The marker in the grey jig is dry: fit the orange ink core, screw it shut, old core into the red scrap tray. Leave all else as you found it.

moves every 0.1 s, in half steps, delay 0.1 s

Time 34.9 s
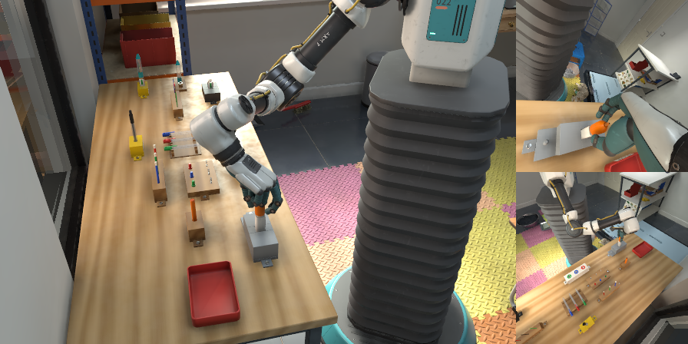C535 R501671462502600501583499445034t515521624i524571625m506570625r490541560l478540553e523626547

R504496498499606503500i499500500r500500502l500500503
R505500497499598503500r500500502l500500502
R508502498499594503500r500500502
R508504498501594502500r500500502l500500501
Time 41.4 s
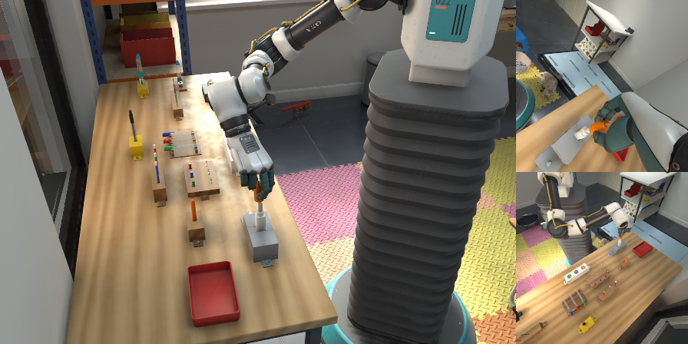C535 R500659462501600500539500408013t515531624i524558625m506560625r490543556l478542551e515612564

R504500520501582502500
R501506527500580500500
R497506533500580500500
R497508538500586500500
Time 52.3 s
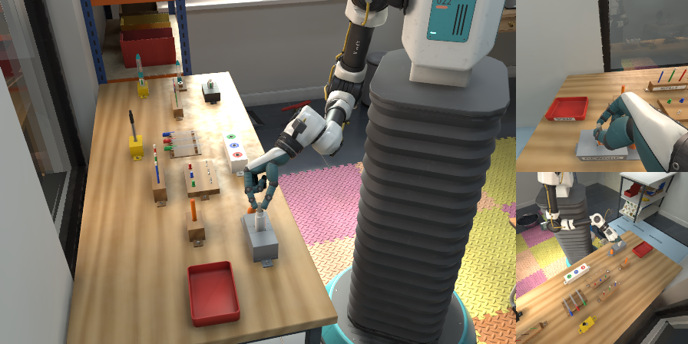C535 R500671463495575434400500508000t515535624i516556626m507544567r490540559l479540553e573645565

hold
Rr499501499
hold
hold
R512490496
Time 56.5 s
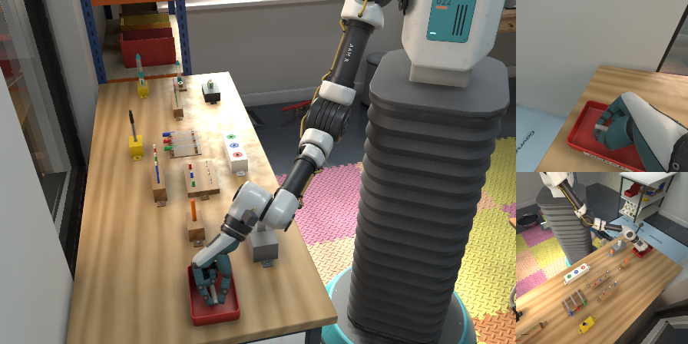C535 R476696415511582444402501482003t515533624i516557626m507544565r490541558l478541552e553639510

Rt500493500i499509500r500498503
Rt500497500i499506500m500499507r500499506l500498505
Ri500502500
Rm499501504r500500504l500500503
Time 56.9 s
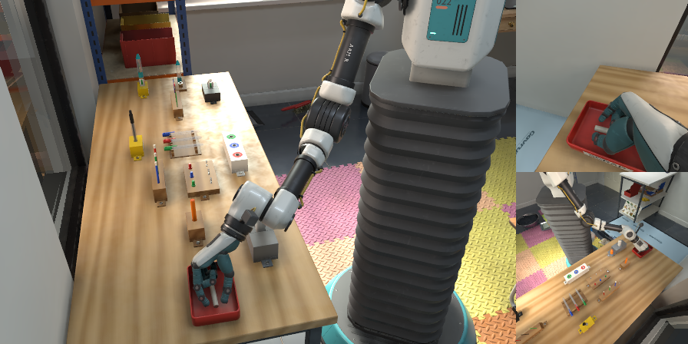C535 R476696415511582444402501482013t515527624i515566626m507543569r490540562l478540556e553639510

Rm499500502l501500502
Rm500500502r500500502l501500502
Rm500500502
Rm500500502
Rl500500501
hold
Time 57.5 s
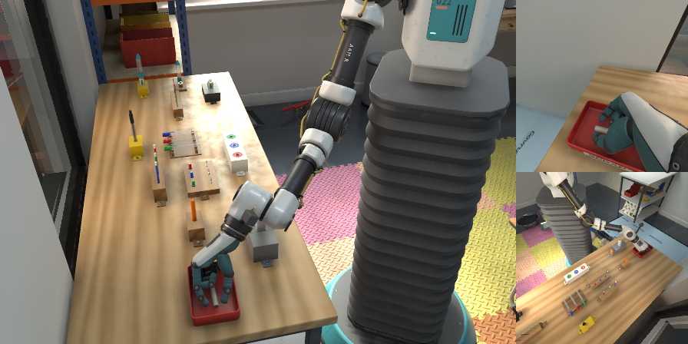C535 R476696415511582444402501482012t515528624i515566626m506543574r490540566l478539560e553639510

hold
R508456480
R508448480
R508436485
R508416489496498505500
R509396491497498504500
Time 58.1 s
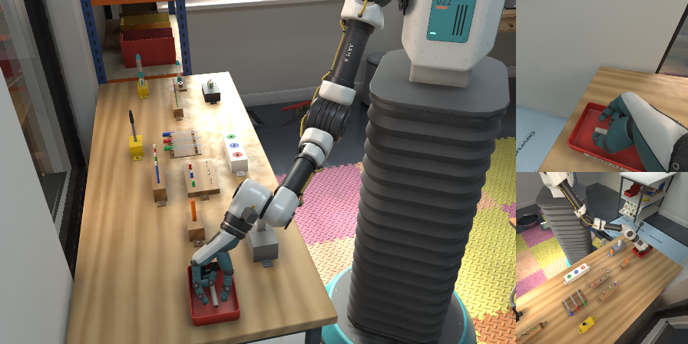C535 R476692415510582443402500482012t515528624i515566626m506543574r490540566l478539560e553640512

R508386498496500502500
R507388517498504501500
R499404546498510501500
R494424574498518501500
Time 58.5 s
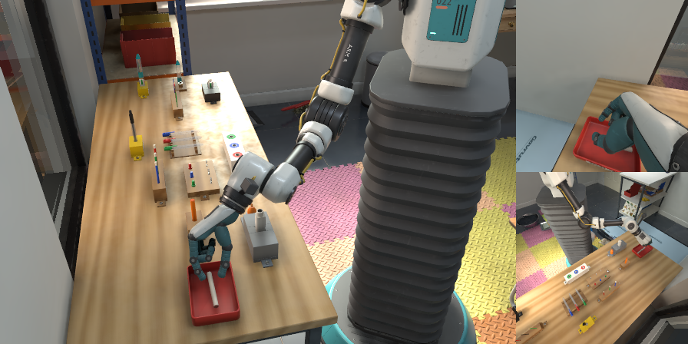C535 R475672418508582443401500486012t515528624i515566626m506543574r490540566l478539560e551641518

R490458596498522501500
R488486606500526500500
R488502610500528500500
R488504610500528500500
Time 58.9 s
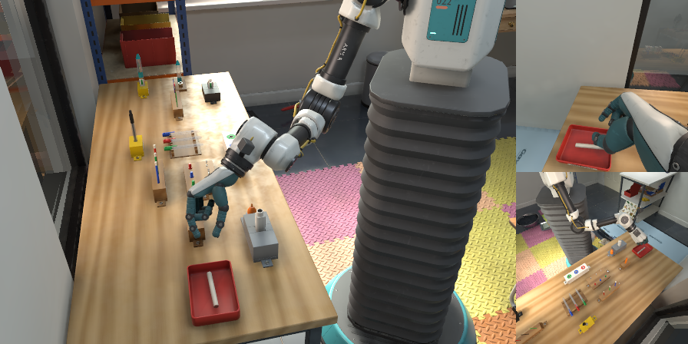C535 R471664438498581441400500503012t515528624i515566626m506543574r490540566l478539560e547643536

R487504609500526500500
R486504611501528502500
R488506610501528502500
R489506608500528500500
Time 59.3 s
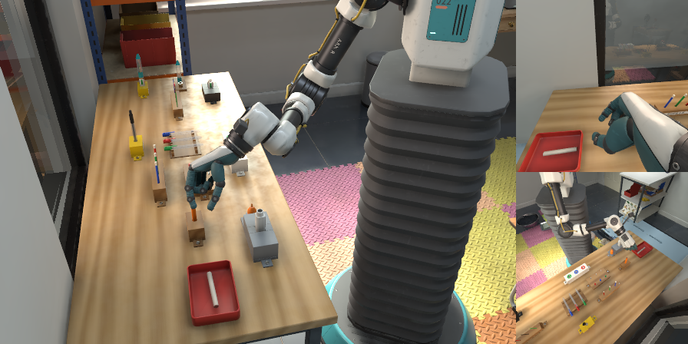C535 R467664461486580442403499523012t515528624i515566626m506543574r490540566l478539560e541637558

R488508597500524500500
R489516578500522500500
R491524548500516500500
R496528518
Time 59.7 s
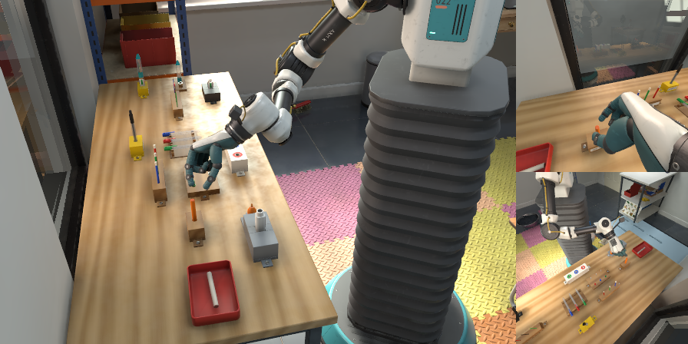C535 R464665479476579444408500539012t515528624i515566626m506543574r490540566l478539560e535628573

R502522499
R506512494
hold
hold
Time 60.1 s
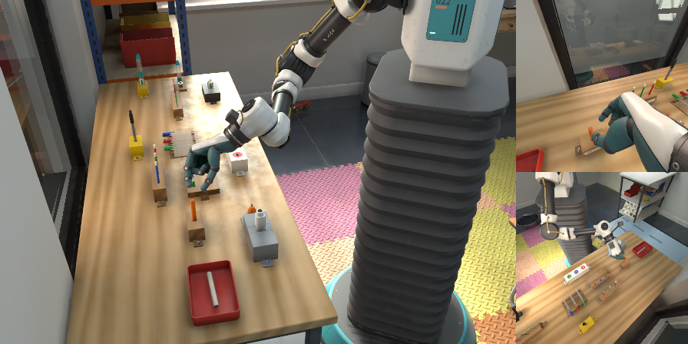C535 R462668480475579445409500541012t515528624i515566626m506543574r490540566l478539560e537629572

hold
hold
R504502500
hold
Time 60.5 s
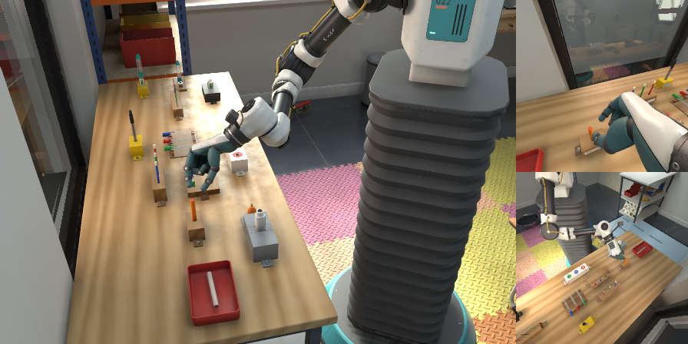C535 R462668480475579445409500541012t515528624i515566626m506543574r490540566l478539560e536629572

hold
hold
R503518492
R498532483
R497538477
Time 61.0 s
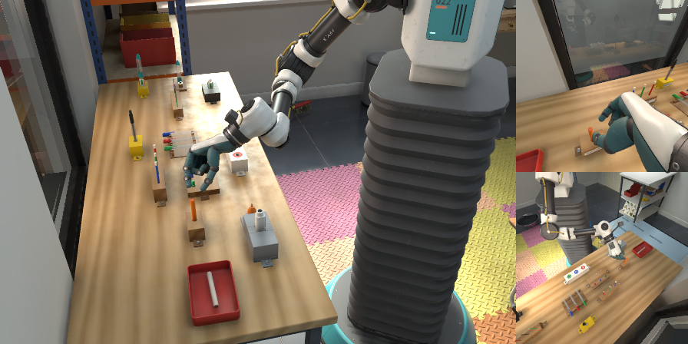C535 R461670479475580445409500541012t515528624i515566626m506543574r490540566l478539560e538632569

R499532478
R501526484
R503520489
R503512494
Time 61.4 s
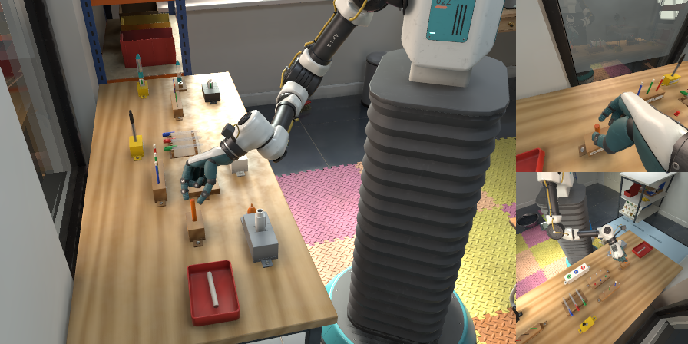C535 R460676475475580445409500541012t515528624i515566626m506543574r490540566l478539560e542636563

hold
hold
Rt500505500i500494500
hold
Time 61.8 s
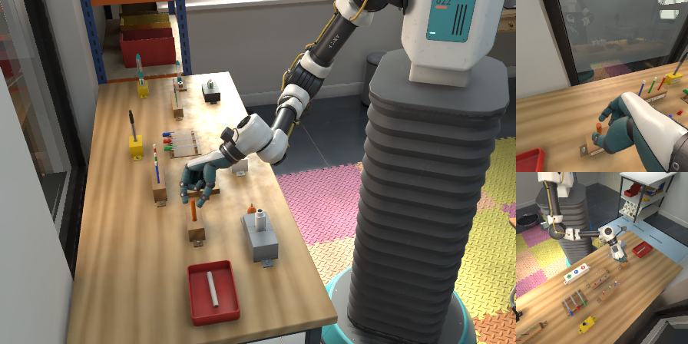C535 R460676475475579445409500541011t515528624i515565626m506543574r490540566l478539560e542636563

Ri500493500
Rt500504500i501493500
Rt500504500i501493500
Rt500504500i501493499
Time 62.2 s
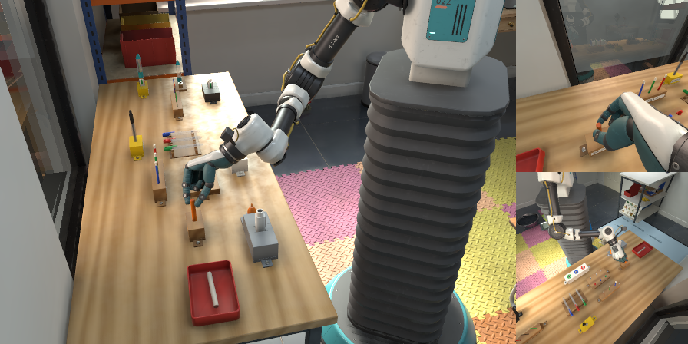C535 R460676475475579445409500541002t515534625i516557626m506543574r490540566l478539560e542636563

Rt500502499i501496498
Rt500506498i501492497m500500498r500500498l501500498
Rt501508497m500500497r500500497
Rm500500497l501500497
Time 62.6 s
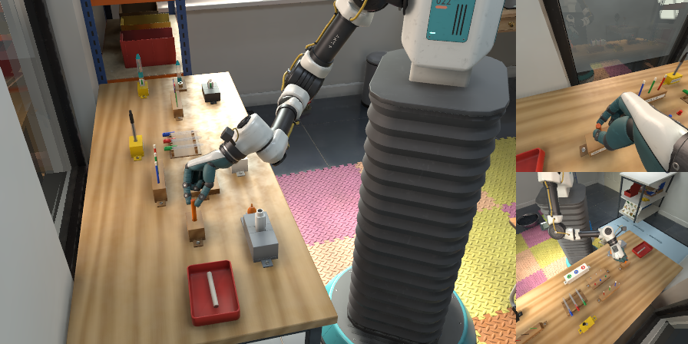C535 R460676475475579445409500541001t515534624i516556626m506543572r490540564l479539558e542636563

Rm500500497r500500497
Ri501492497m500500497r500500497l501500498
Rm500500497l500500498
Rm500500497r500500497l500500498
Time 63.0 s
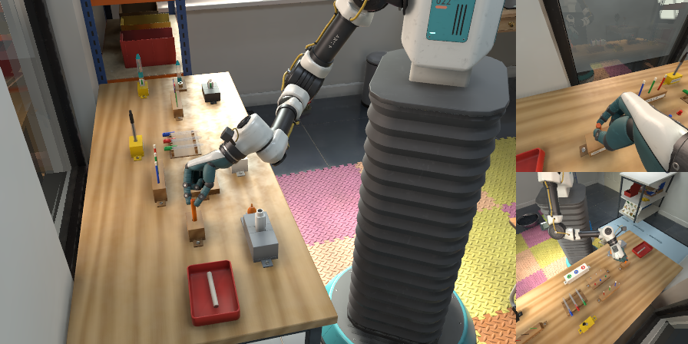C535 R460676475475579445409500541000t515534624i516555626m506544569r490540561l479539556e542636563

R507494501
R507480501i501493498m500500497r500501498l500501498
R506460499
R506440499
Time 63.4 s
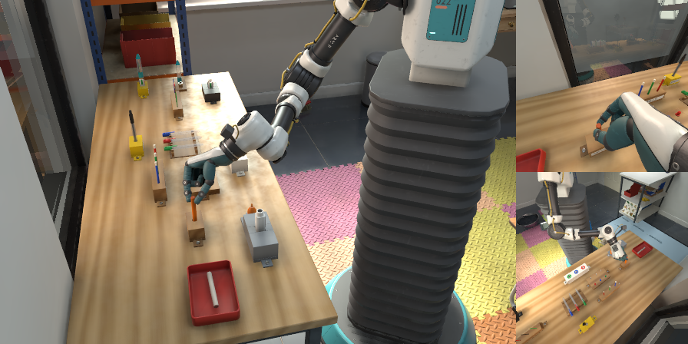C535 R460672475475579445409500541000t515534624i516556626m506544566r490541559l478540553e540635564

R514424497m500501499r500501499l500501499
R530412493501494502500
R555420484503486501500
R583442477502478499500
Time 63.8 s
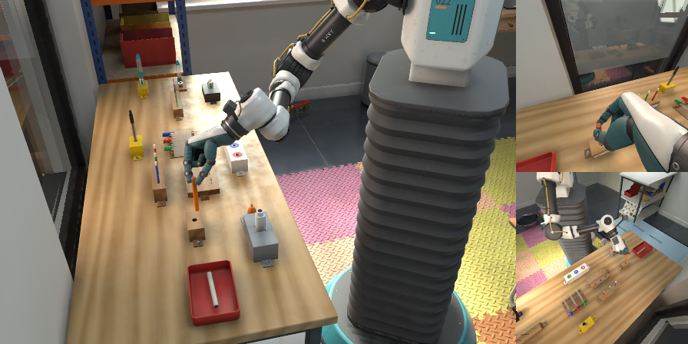C535 R464656474476579444407499538001t515534624i516556626m506545565r490541558l478541552e533628568

R604462470502474499500
R616476463500472500500
R619482460500472500500
R618482458500470500500
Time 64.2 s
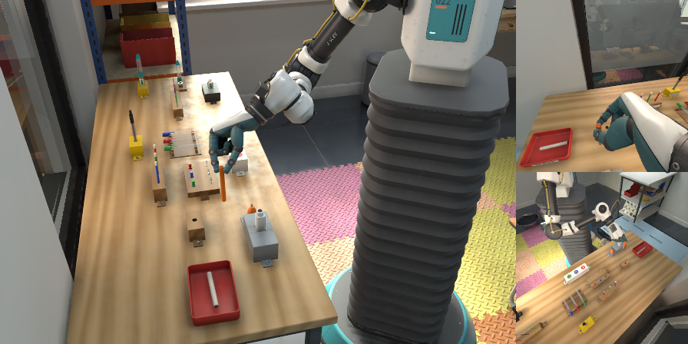C535 R484648468486579441402500522001t515534624i516556626m506545565r490541558l478541552e545638564

R605490463500472500500
R591506468498478501500
R569522477497484499500
R543530484
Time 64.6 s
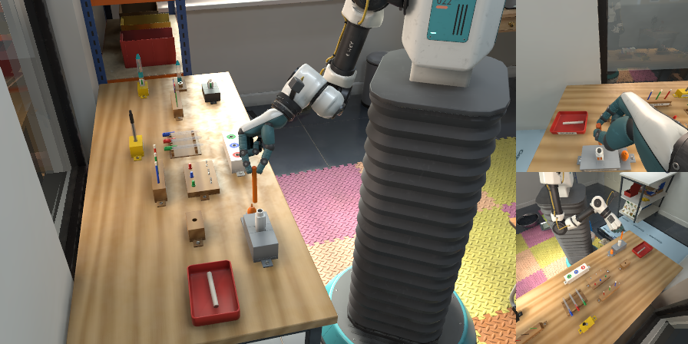C535 R499647463494579439400500508001t515534624i516556626m506545565r490541558l478541552e566647556

R525526491
hold
R516508492
hold
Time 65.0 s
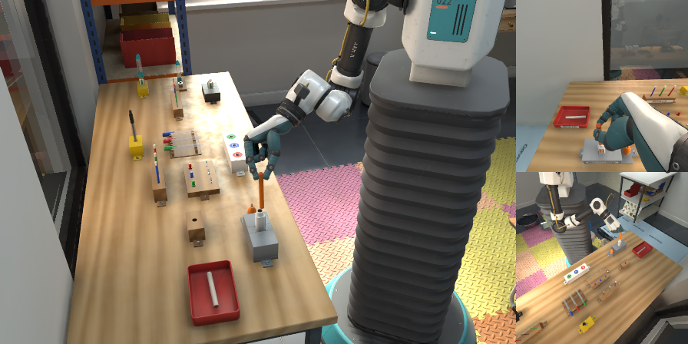C535 R501650463496579439400501507001t515534624i516556626m506545565r490541558l478541552e568647557

hold
hold
hold
R511502492
R510500493501498502500
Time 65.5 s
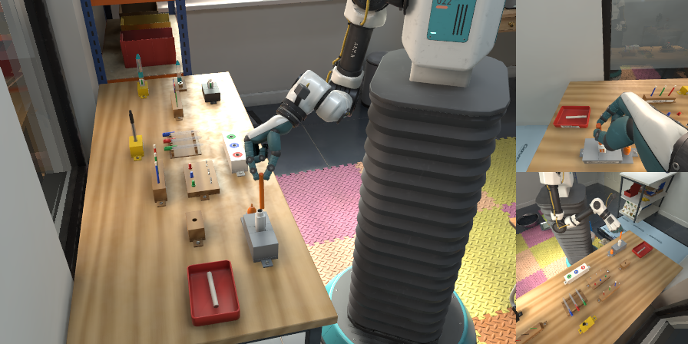C535 R501649463496579439400501507001t515534624i516556626m506545565r490541558l478541552e568647557

hold
hold
hold
R515506490
R513510491497496499500
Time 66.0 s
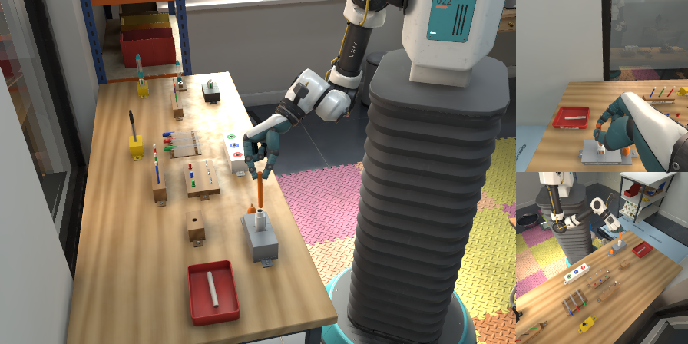C535 R500649463496579439400500508001t515534624i516556626m506545565r490541558l478541552e567647557

R511516492497496495500
R511518494497498495500
R512516493498498496500
R515516490
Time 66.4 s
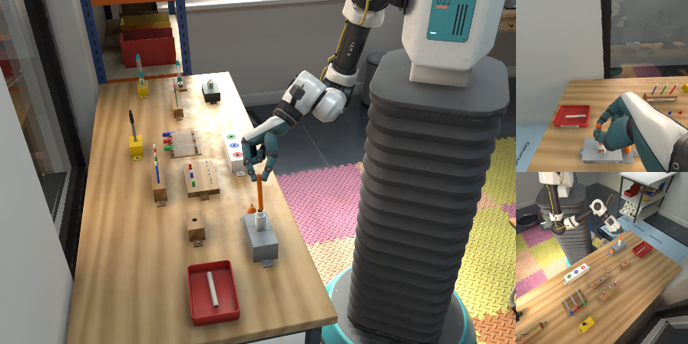C535 R499651464498579438400504507001t515534624i516556626m506545565r490541558l478541552e564645560

R515514490
R515516490
R514516493
R514506493
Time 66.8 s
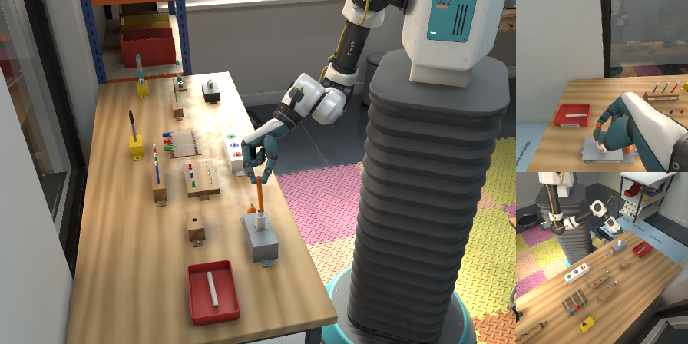C535 R500653463499579438400504507001t516534624i516556626m506545565r490541558l478541552e564645560

hold
hold
hold
hold
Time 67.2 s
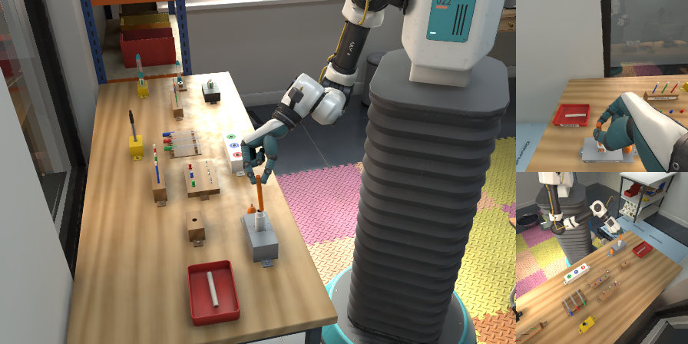C535 R499652463499579438400504507001t516535624i516556626m506545565r490541558l478541552e564645560

hold
R516498492
R516492492
hold
R515500490
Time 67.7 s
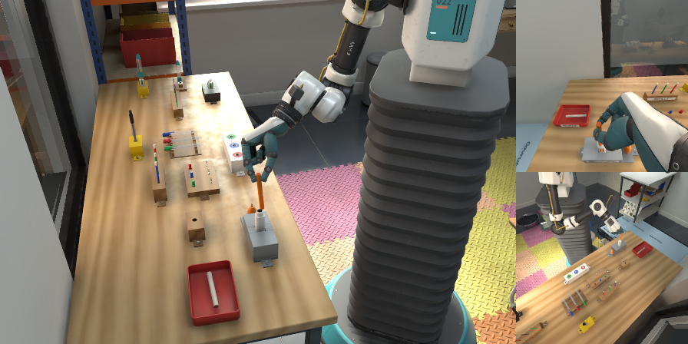C535 R500651463499579438400504507001t516535624i516556626m506545565r490541558l478541552e563645560

hold
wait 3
R516506492
R518506491
hold
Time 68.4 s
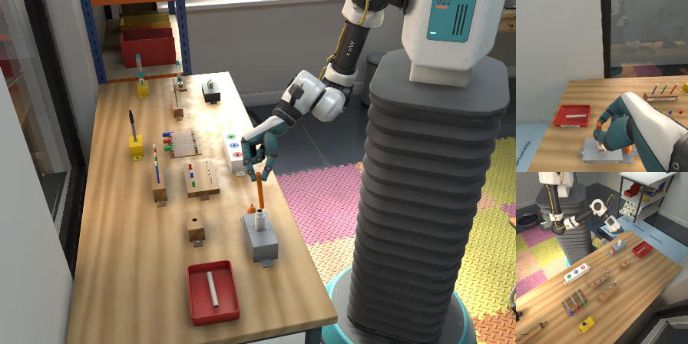C535 R500651463499579438400504507001t516535624i516556626m506545565r490541558l478541552e564645559

hold
R516506492
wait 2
R516504492499498503500
R516504492499498507500
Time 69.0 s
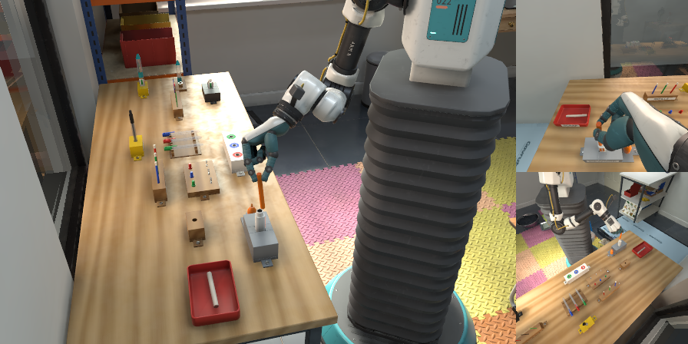C535 R500651463499579438400504507001t515535624i516556626m506545565r490541558l478541552e564646559

R518506491500498509500
R518512491
R515514490
R513516491
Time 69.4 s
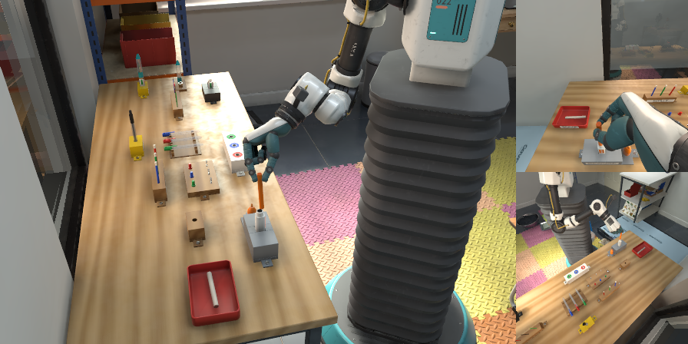C535 R500652463496579439400500507001t515535624i516556626m506545565r490541558l478541552e568646558

R514514493
R515514494
hold
R514508493
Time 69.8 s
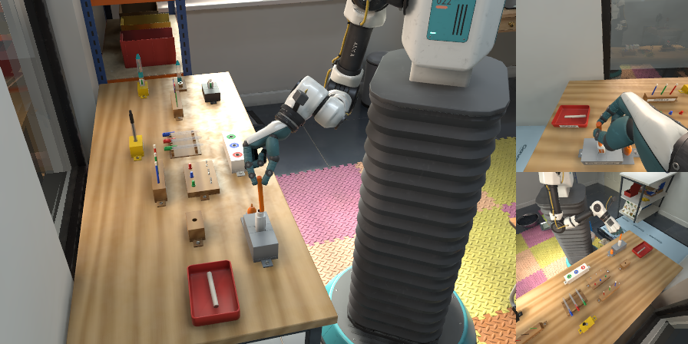C535 R500653463496579438400500508001t516535624i516556626m506545565r490541558l478541552e568646559

hold
hold
R514526493
R512544493
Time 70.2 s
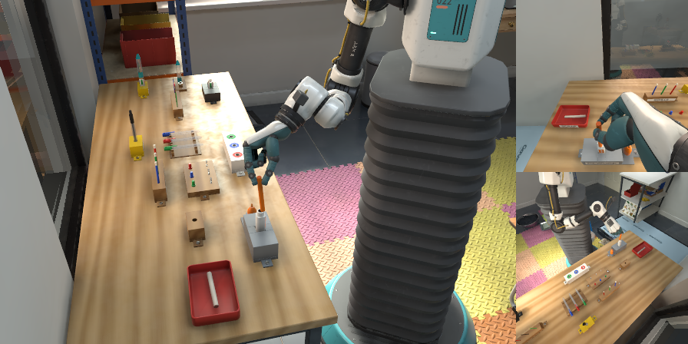C535 R500653463495579438400500507001t516535624i516556626m506545565r490541558l478541552e568646559

R511558494
R510560497
R510560497
R510552497t500502500i501496499r500501499
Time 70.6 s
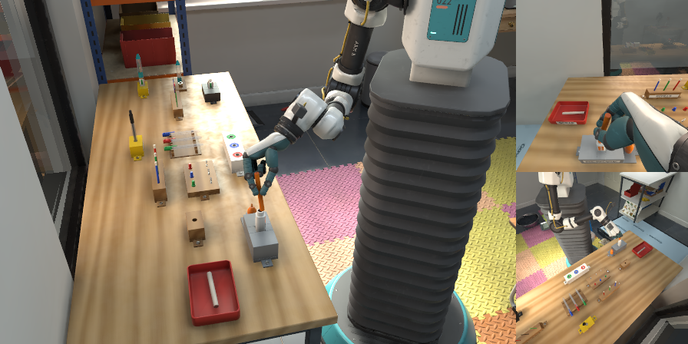C535 R500664463496579439400500507000t516539623i517551624m506545565r490541558l478541552e571646562

R512540496t499501500i500498499
R512530496m500500501r500501500
R512518496500500500500t499501500i500499500r500500502l501499501
R510512497500500500500t499498501i500502501m500499509r500498509l501498507
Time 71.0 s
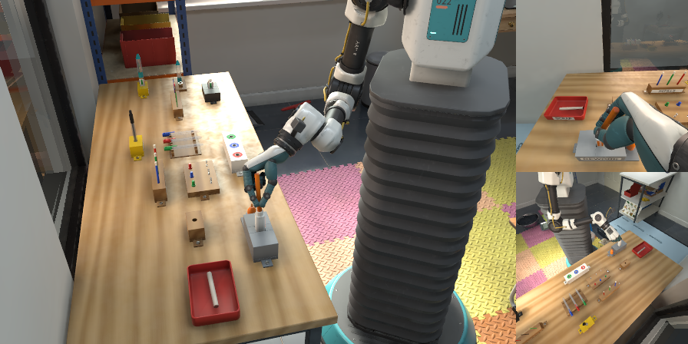C535 R499670463496579438400500507000t516538623i517550624m506545565r490542557l478541552e572646563

Rt499502500i500499500m500499507r500498506l501498505
Rt499503499m500499503r500499502l500500502
Rt499505499i500496499m500500497r500500497l500501498
Rt499503499i500499500m500500497r500500498l500500498
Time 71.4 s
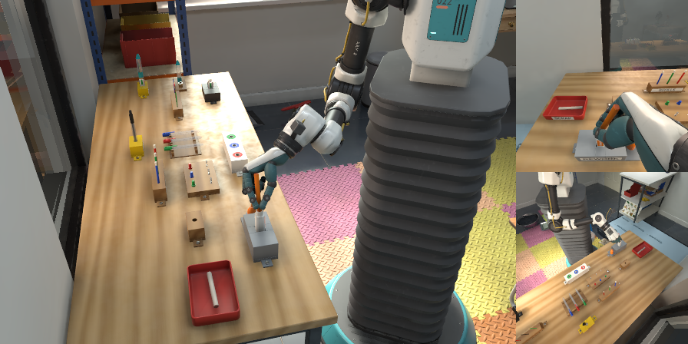C535 R499671463495579438400500508000t517537624i517551625m506543571r490540563l479540557e572646563

Rt498492502i499514503m499499510
Rt498474503i500532504m499506533r500500501l501500500
Rt499466503i504546501m499541553r500500502l501500502
Rt500462498i507538498m501556545l500500503
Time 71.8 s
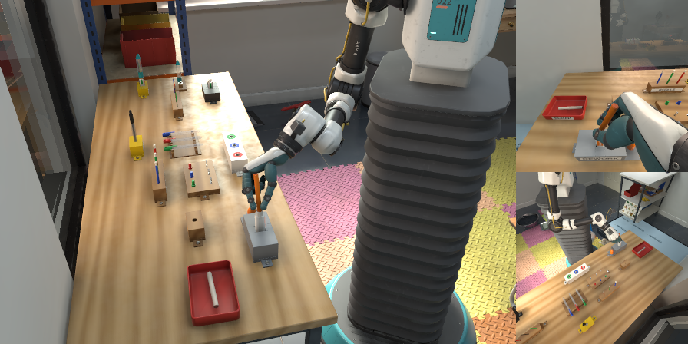C535 R499671463495579439400500508020t515523627i516572629m504544591r490540562l479540556e572646563

Ri504521497m502555523r500500502l500499504
Rt500483496i503509497m500530503r500500502l500500502
Ri502506498m500514499r500500502l500500501
Rt500495499
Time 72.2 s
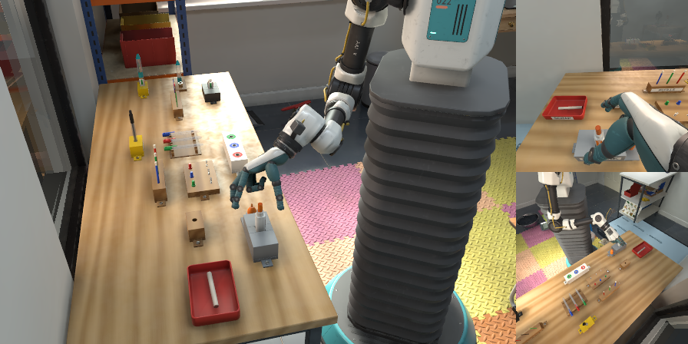C535 R499671463495579438400500508096t515491624i522601626m507603626r490540565l479539559e572646563

hold
hold
Ri500501500
hold
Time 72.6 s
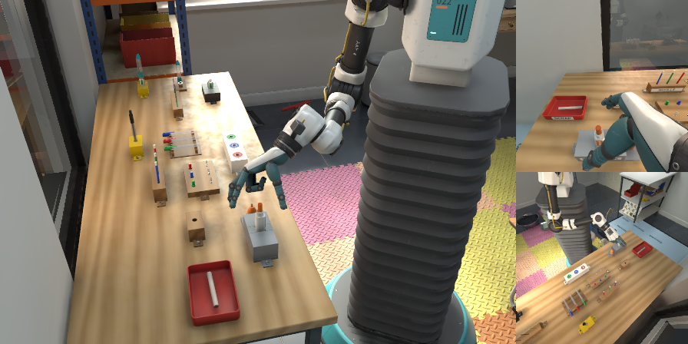C535 R499671463495579438400500508096t515487623i524605624m506607626r490540565l479539559e572646563

hold
hold
hold
hold
